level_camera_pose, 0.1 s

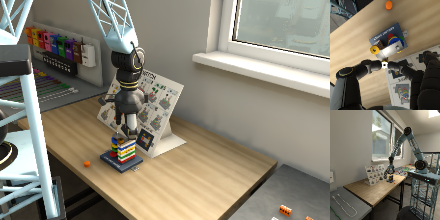R -108 520 887, 0 100 0, -25 0 97, 13, tips 0 -20 158, 30 105 171, 0 16 160, -30 106 171. Camera 636, 1 43 90, 100 -3 0
R473630472500600500475500597013t500500500i500500500m500500500r500500500

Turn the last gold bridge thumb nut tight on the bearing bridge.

R473630472500600500497500600000t500511494i500497502m500481489r500498501
